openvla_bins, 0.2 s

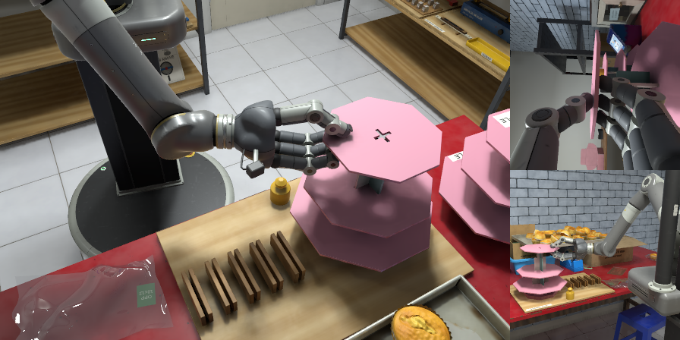R 140 -59 768, 100 4 0, -2 67 74, 0, tips 0 -13 175, 30 10 178, 0 10 178, -30 9 179. Camera 789, 0 -68 -74

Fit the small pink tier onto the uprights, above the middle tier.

128 130 131 125 126 129 0 128 128 128 128 127 128 128 127 128 128 128 128
